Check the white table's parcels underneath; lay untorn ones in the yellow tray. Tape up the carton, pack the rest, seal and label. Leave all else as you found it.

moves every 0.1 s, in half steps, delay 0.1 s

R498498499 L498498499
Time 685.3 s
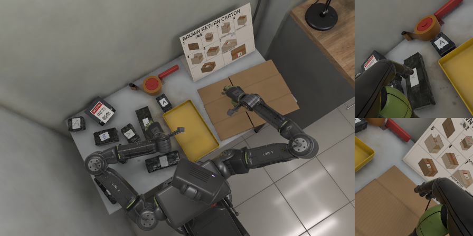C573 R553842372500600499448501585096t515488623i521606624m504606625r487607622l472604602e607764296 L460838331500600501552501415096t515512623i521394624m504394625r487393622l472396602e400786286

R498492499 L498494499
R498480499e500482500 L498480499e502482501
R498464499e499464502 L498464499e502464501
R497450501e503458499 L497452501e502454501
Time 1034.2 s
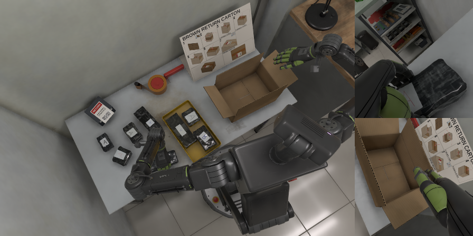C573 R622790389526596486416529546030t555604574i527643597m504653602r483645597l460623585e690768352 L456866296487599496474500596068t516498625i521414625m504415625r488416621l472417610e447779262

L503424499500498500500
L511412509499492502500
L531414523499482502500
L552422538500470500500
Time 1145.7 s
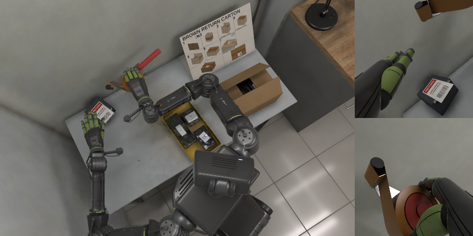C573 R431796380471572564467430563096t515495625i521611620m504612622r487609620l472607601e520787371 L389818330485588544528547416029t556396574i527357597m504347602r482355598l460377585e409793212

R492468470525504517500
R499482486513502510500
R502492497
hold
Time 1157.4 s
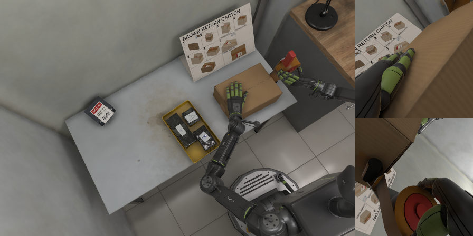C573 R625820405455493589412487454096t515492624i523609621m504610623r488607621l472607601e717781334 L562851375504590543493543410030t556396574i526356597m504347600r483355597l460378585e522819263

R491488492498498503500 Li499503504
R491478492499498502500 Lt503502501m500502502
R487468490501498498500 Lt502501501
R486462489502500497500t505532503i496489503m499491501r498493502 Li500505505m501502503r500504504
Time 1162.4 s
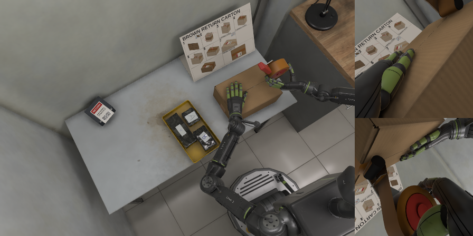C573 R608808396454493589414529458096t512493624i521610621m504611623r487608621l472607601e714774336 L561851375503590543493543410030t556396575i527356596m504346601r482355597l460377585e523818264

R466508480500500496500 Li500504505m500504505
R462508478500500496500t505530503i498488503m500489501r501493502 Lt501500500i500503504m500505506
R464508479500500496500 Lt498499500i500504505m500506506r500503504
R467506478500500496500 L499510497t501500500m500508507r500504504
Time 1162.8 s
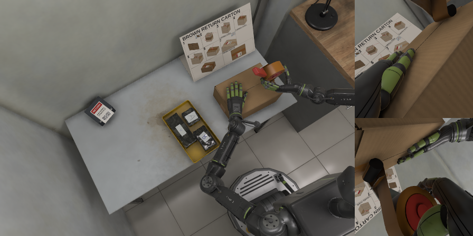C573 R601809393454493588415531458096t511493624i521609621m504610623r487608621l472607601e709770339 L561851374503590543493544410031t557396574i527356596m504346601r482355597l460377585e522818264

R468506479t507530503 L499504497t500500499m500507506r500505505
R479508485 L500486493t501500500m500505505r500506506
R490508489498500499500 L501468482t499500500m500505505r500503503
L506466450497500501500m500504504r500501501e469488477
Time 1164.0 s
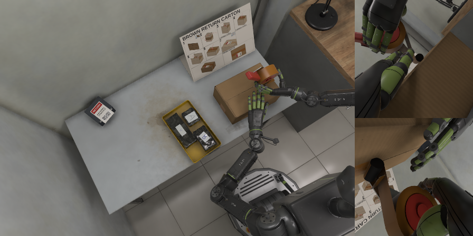C573 R595809390454492589415534459096t514493624i520609621m503611622r487608621l472607601e702767342 L584846364489566574480572433029t555396574i527357597m504347602r482355598l460377585e537839251

L515552502
R498508496 L499552502
L497542501
Rt506530503i498488504r501492502 L500524500
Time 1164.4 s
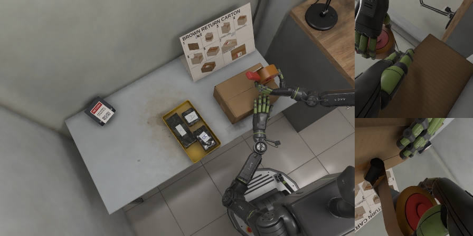C573 R595809390454492589415534459096t514493624i520609621m503611622r487608621l472607601e702767342 L589856365487557581476578442029t555396574i527357597m504347602r482355598l460377585e549846246

L498516499l501502502
Li502501502l501502502
hold
Li502502503r500501500l501501501
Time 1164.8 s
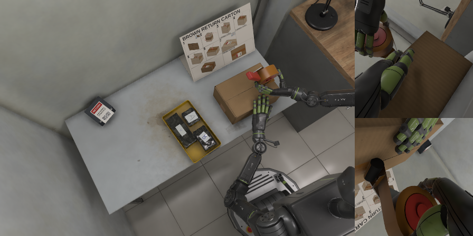C573 R595808389454492589415534459096t515493624i520610621m503611622r486608621l472607601e702767342 L589858365487556582476578442031t555396574i526353593m504347602r482354597l460377585e551846246

R494508494 L498514499i502503505
R487506490498500499500e485490505 L498518499i502504506r501501500
R472506484499500497500 L498518499i503505507
R458506477500500496500t503530503m502489502 Li503509511
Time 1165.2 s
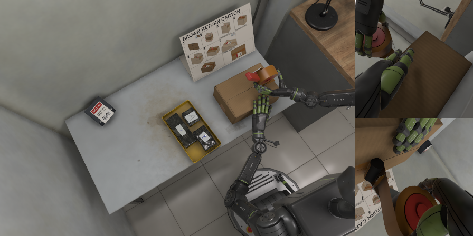C573 R593808388454492589415535459096t516493624i520610621m503610622r486608621l472607601e701765342 L589858365487556582476579443032t555396574i526351590m504347602r482356597l460377584e551846245

R451506473500500496500e457498514 Lr500500501l501502502
R449508472500500496500 Li503510512
R447508471501500494500 Li503510511l501502503
R444508469500500493500 Li503510511m501500501l501500501
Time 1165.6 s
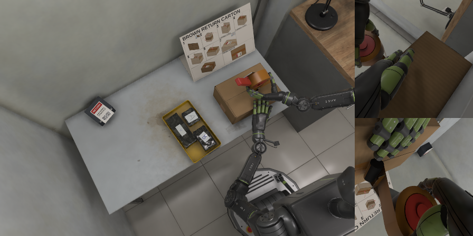C573 R583809383454492589417539461096t515493624i520610621m503610623r486608621l472607601e691763345 L589858365488555582477579443032t555396574i526353592m504347602r483355597l460378585e552846245

R442508468500500493500t502530503i498488503m502489501 Li504510511l501501501
R442508468501500494500e428480504 Li504510510r499500500l501501502
R442508468501500494500 Li504510511m499500500
R442508468501500494500 Lm500501501l500501502
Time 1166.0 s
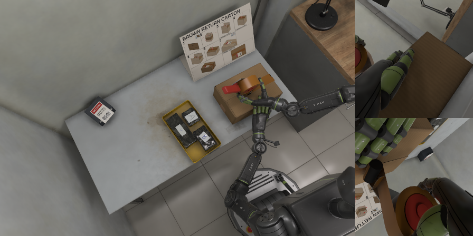C573 R571809377454492589419544462096t513493624i521609621m503610623r487608621l472607601e677758347 L590857365488555583477579444031t555396574i526356595m505345600r482355598l461376585e552846245

R441506470501500494500 Li503510510m500501501l500501501
R443506471500500493500t505530503r501491502 Li503510510l500502503
R449506472499500495500 Lm500501501l500503504
R459506478500500496500e451492489
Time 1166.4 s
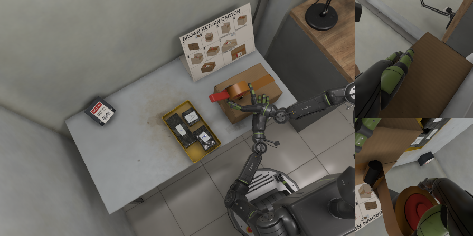C573 R559809370454493589422550463096t513493624i521609621m503611623r487608621l472607601e662755345 L589857365487555583477579444030t555396574i526357597m505346601r482355598l460376584e552847245

R475506487t506530503m501489501r501490503e469496493 Ll500503503
Re489502498 Li504509510
hold
Ri497489503r501492502 Ll500502502
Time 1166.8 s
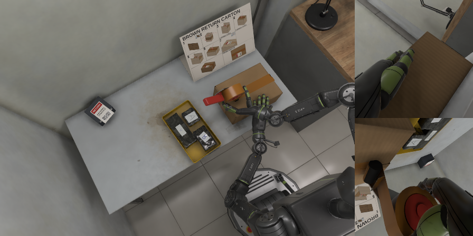C573 R554809368454492589422552464096t514493624i521609621m503610623r487608621l472607601e654753344 L589858365487555582477579444031t555396574i527355595m505346602r482355598l460378586e552846245

R499506497 Li504510511
R490506494497500501500
R478508490499500497500e480510498 Ll500501501
R466508482500500496500e472518497 L496520500i504511512
R459508478500500496500e465524496 L496518500
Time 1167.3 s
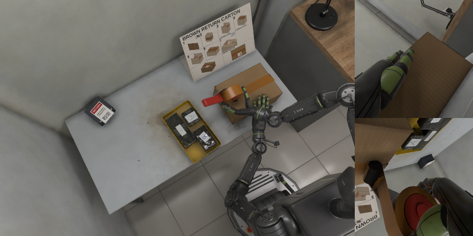C573 R552809367454492588423554465096t514493624i521609621m503610623r487608621l472607601e652753343 L590858365488555583477579444031t555396574i527354594m505346602r482355598l461378586e552847245

R454508475501500494500t506530503r501490503e464526495 Li504512512
R454508475501500494500e463522492 L497516501
R459508476501498494500e469522493 Li503512512
R466506480500498496500t507530503r500492502e473530495 Li503513513l499500500
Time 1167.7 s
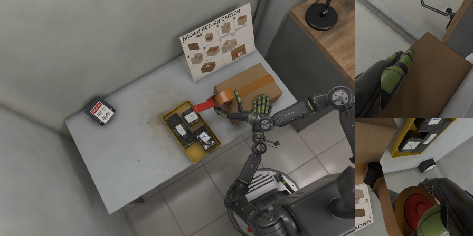C573 R543810362454492588426559467096t514493624i521609621m503610623r487608621l472607601e644757341 L589857365488555582477579444030t555396574i527356595m505346602r482355598l461379586e552847245

R471504485500500496500e480530498
R475498487502498497500t499529502r501493502e480518495 Li502513513
R478496487502496497500t495528502i498486504m502488501e479508492 Ll499500500
R480502486503496495500t493528502i499486504r502493502e482504492
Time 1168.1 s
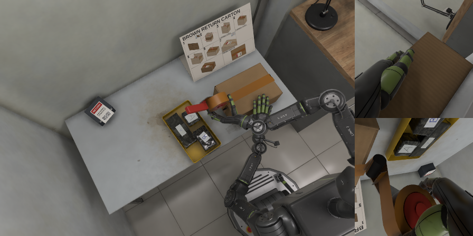C573 R536812358453493588430563467096t523495625i519611620m503611622r486608621l472607601e639761340 L589857365488555583477579444030t555396574i527356596m505346602r482355598l460378586e552846245

R486508489505498491500t492527502m502487502e483508493 Ll500499499
R491512492506498490500e487510495 Li502513513
R499514497506498490500t492527502r502491502e492510498
R510512503505498491500e502500501 Li502514513
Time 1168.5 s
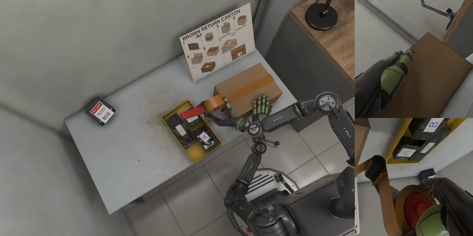C573 R532814356450493587435569468096t518495625i520611620m504612622r487609621l472607601e635763338 L589857365488555583477579444030t555396574i527356596m505346602r482355598l460377585e552847245

R513508505503500495500e505502503
R513504505e510506506
R510500503500500500500e509506505
Re503502502
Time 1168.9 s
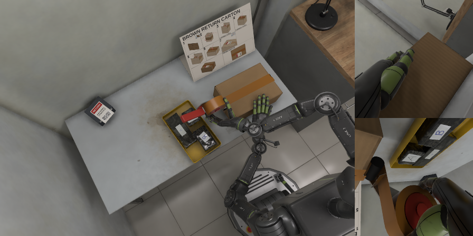C573 R534816357450494586438573469096t515495625i520611620m504612622r487609621l472607601e635764339 L590857365488555583477580444029t555396574i527357597m505346602r482355598l460377585e552847245

R502498501t495527502i499486505
hold
Li501512512
hold
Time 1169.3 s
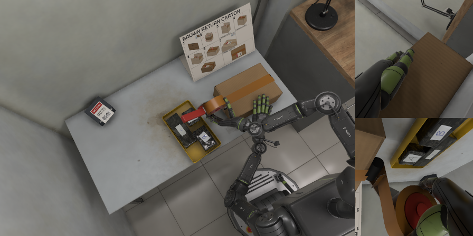C573 R534816357450494586438573469096t514495625i521611620m504612622r487609621l472607601e636764339 L589857365488555583477580444030t555396574i527357597m505346602r482355598l460377585e552847245

hold
R505500503503500499500
R507506504 Ll500501501
R505516503502502497500e499518502
R503526502504502493500t498527502r502489503e495532501
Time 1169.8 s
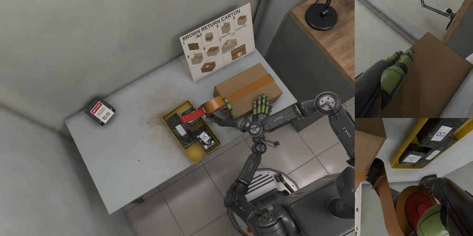C573 R534817357449493586439573470096t512495624i520611620m503612622r487610621l472607601e636765339 L589857365488555583477579444030t555396574i527356596m505346602r482355598l460377585e552847245

R502534504504502493500e497534501
R500530504504502493500e490526497
R502534501505502491500e483522493
R502532501505502491500e485520494
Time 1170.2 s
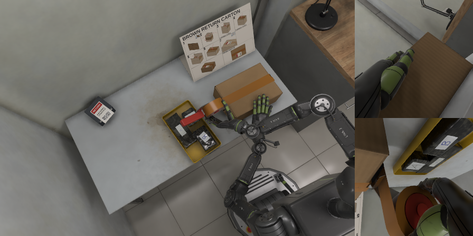C573 R533824356450493586442577472096t513496625i520611620m503612622r486610621l472607601e634771339 L589857365488555583477579444030t555396574i527356596m505346602r482355598l460378586e552847245

R502538501505502491500e490534494
R501536503505502491500e496540495 Ll500499500
R501530503504500493500t499526502i500485504r502488503e498534496
R503520502503500495500e493522496
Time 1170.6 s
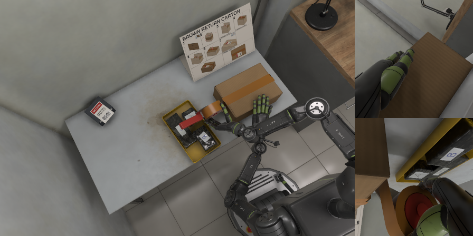C573 R532831355450493586446580475096t514496625i520612620m503612622r486610621l472607601e632778338 L589857365488555583477579444030t555396574i527356597m505346602r482355598l460377585e552846245

R504510500e497512498 Li501513512
R505500503502502497500 Ll500502502
hold
hold
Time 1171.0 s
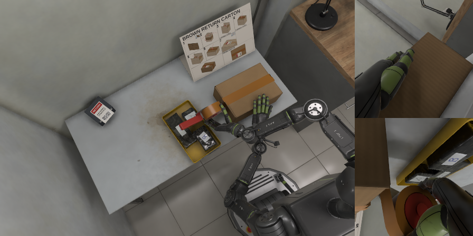C573 R532834355449493586447581475096t516496625i520611620m503612622r486609621l472607601e632781337 L589857365488555583477579444029t555396574i527357597m505346602r482355598l460377585e552847245

R494496499t495527502m503486502
R483492493e487514490 Ll500500499
R473490486e485524486
R469490482e478524482
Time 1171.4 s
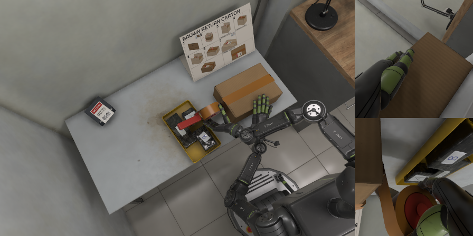C573 R529833354450494586448582476096t514495625i521611620m504612623r487609621l472607601e630783336 L590857365488555583477579444030t555396574i526357597m505346602r482355598l460378585e552847245

R469490482e478520482 Li501512512
R476492486e483516485 Ll500500501
R488492493
R498496496
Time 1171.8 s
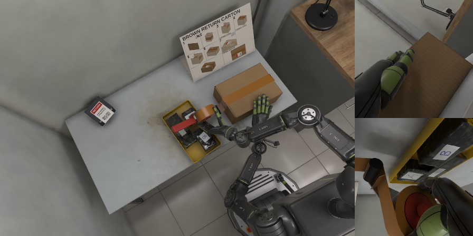C573 R523832351450494586448582476096t513495625i521610620m504612623r488609621l472607601e626787332 L590857365488555583477579444030t555396574i527356596m505346602r482355598l460377585e552847245

Rt499527502i498486504r501488503
hold
Li502512512
hold
R503496502
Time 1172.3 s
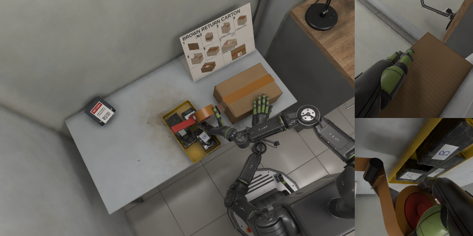C573 R523832351450493586448582476096t514495625i521610620m504612623r488609621l472607601e626787332 L590857365488555583477579444030t555396574i527356596m505346602r482355598l460377585e552846245

R505498503 Ll501500500
hold
R502498501 Li501513513
hold
Rt499527502m501487501
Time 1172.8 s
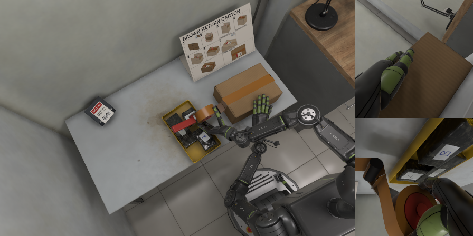C573 R523832351450493586448582476096t514495625i521610620m504612623r488609621l472607601e626787332 L589857365488555583477579444030t555396574i527356596m505346602r482355598l461377585e552846245

R503484499
R503462499e509498508
R502430501e507472511 Ll500501501
R503400502e508438514 Li501514513
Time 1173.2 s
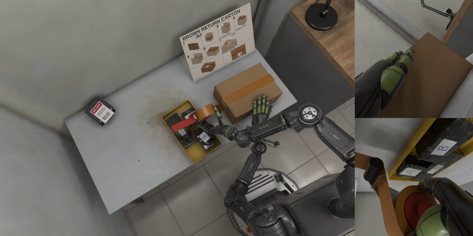C573 R523827351450494586448582476096t515495625i521610620m504612622r488609621l472607601e627787333 L590857365488555583477580444030t555396574i527356596m505346602r482355598l461377585e552847245

R503376502500500504500
R506378501499502506500 Ll499500500
R515394506495506516500
R525418513489510531500
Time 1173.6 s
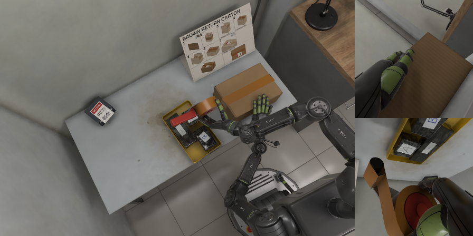C573 R524802351451493587445580475096t515495625i521610620m504612622r488609621l472607601e629773336 L590857365488555583477580444029t555396574i527357597m505346602r482355598l460378585e552847245

R537442520483514544500
R545454526480518553500 Li502512512
R546460527480520558500
R548460526480520558500e542544515 Ll501500500
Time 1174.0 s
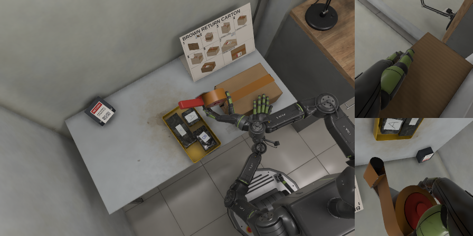C573 R532790356464491593419553474096t516495625i521610620m504612622r488609621l472607601e637775341 L590857365488555583477580444030t555396574i527357597m505346602r482355598l460377585e552847245

R547460523481518556500 L496514500
R548462526481520556500 L497510498
R548468526481520556500i498485504r501490502 L497498498
R546470525481520556500 L499482497
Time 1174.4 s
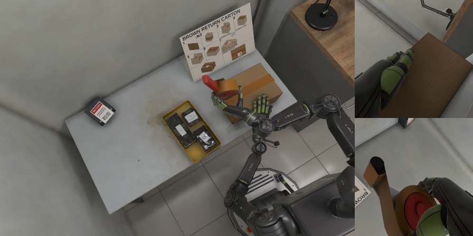C573 R543783362482495598402511483096t516495625i521610620m504611622r488608621l472607601e645785343 L589857365488555582477579443029t555396574i527358598m505346602r482355598l461377585e551847245

R547474523481520556500 L499466497
R547474523481518556500e514542492 L499454497i499508507e474486517
R547474523481518556500r501490503e510536492 L500450488i498499500e470484512
R550474522481520556500e504536489 L494456475i498492493r501500500
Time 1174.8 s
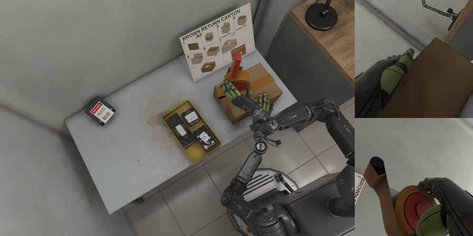C573 R554778368496507600405468499096t516494624i521610620m504611622r488608621l472607601e649796342 L589849365487557581476578442023t555396574i528369609m505346602r482355598l461377585e548845247

R550476522481520556500e501536487 L485464463i499491491
R547480523481520556500t496529502m501489501r501492502e498532487 L475472452500498500500
R547484523481520556500 L465474456498496499500i500495494
R549490524482520554500 L458470473495494497500i500496496
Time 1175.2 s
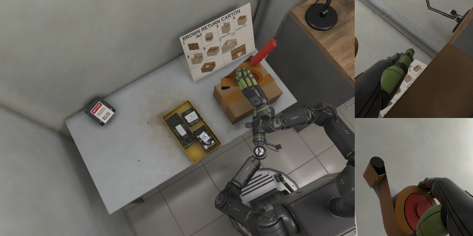C573 R564775374505524597429433520096t516494624i521609621m504611623r487608622l472607601e650804339 L585842356486557581477578441028t555396574i527360601m505346602r483355598l461377585e540843243

R550492525480520553500 L451462492492492493500i500497497
R552494526479520555500 L449456504491488492500
R550492525481518556500e494518487 L447454511491488492500
R550492525482518554500e494514490 L445452511489488491500
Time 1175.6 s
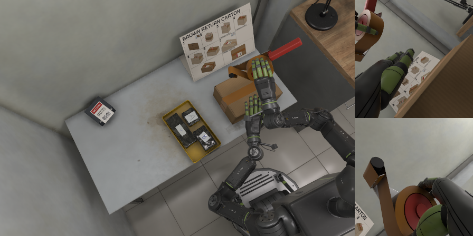C573 R575774380505542591466415541096t516494624i521609621m504611623r487608622l472607601e648811335 L574834355484563576485575436030t555396574i527356597m505346602r483355598l461377585e532839242

R544492519484516546500t495529502i499487504e492510490 L436452513488486488500
R532496512488512532500 L424452515487482487500
R519494507493508519500 L407452519483478485500
L393454523481476484500e459448529
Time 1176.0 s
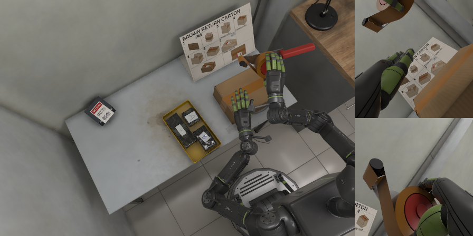C573 R583774384499553585498415553096t514493624i521609621m504611623r487608621l472607601e647813333 L558824358482571568500569427030t555396574i527356597m505346602r483355598l461377585e525831247

L385464525480474483500e460446528
L383476526479474481500e470452524
R502496497 L397486521482476483500e479462520
L425490514487482487500
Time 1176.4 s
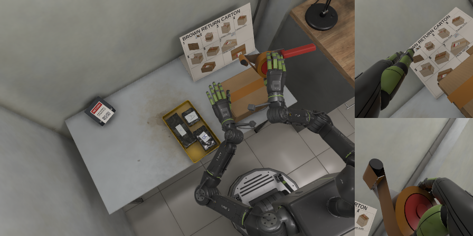C573 R583774385499553585500415553096t513493624i521609621m504611623r487608621l472607601e647813333 L533819363481583552524555420030t555396574i527356597m505346602r483355598l461377585e517820253

Rt499529502 L456494507492490493500
L483496501
L498498499
hold
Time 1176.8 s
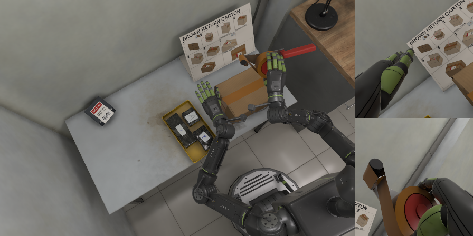C573 R583774385499553585500415553096t514494624i521609621m504610623r487608621l472607601e647813333 L524818364483587547532550419030t555396574i527356597m505346602r483355598l461377585e514816255

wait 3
R503496495 L504498500
Rt500529503 L506498501
hold
hold
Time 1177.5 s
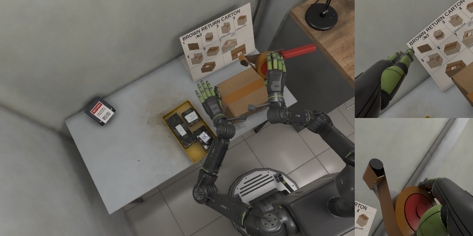C573 R584774384499553585500415553096t514493624i521609621m504610623r487608621l472607601e647814333 L525818365482587547532550419030t555396574i527356597m505346602r483355598l461377585e515817255

hold
Lt503502501i499502502m500501501
Lt519519512i496510510m499523517r500509508l500501502
Lt522547530i492519517m499569522r502548523l501519514
Lt500576544i491526520m501600490r505591504l511562515
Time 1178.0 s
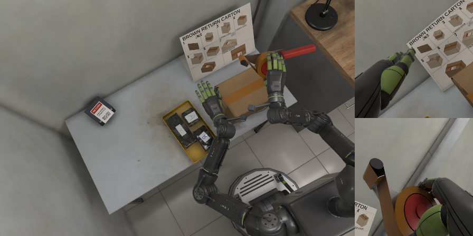C573 R584774384499553585500415553096t515493624i521609621m504610623r487608622l472607601e647814333 L525818365482587547532550419029t561400576i525360600m504352607r483357600l461377585e515817255

Lt456590540i492526516m502580459r507590465l517579484
Lt445571521i496520510m504539452r506553447l514559461
Lt458542504l510522464
Lt482519497r500501487l505502483
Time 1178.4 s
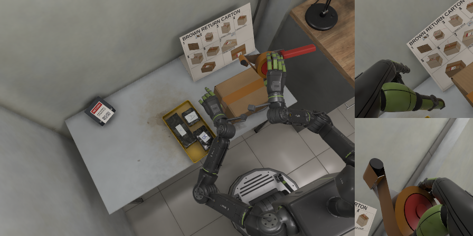C573 R583774384499553585500415553096t515493624i521609621m504610623r487608622l472607601e647814333 L525818365482587547532550419057t538494626i515390622m506454583r490459580l475459578e515817255

Lt491507498r500500497l502500494
Lt493503499r500500499l501500496
R504492498 L501494498l500500498
R504480498e499482502 L501482498e501484503
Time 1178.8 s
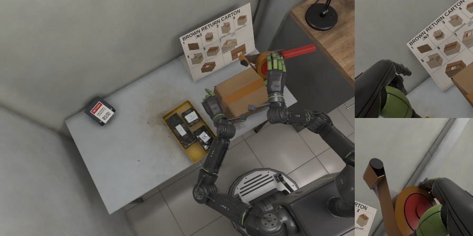C573 R583774384499553585500415553096t515493624i521609621m504610623r487608622l472607601e647814333 L525818365482587547531550419072t517512623i515394623m506456575r490460567l479461561e515817255

R502464497e499466502 L502466497e502468501
R502454497e500456500 L504456498e501458503
R504458498e500458500 L503458499e503460502
R503468499e500468500 L501468498e503468502
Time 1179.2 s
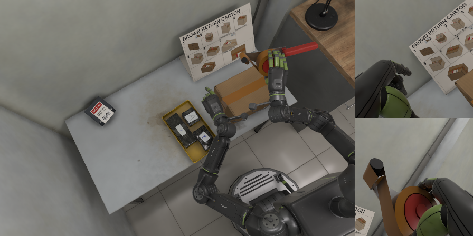C573 R584768384499553585500415553096t515493624i521609621m504610623r487608622l472607601e646807333 L525812365482587547532550419073t515513623i515394623m506456575r490460566l479461560e515811255

R503484499 Le502484501
hold
hold
hold
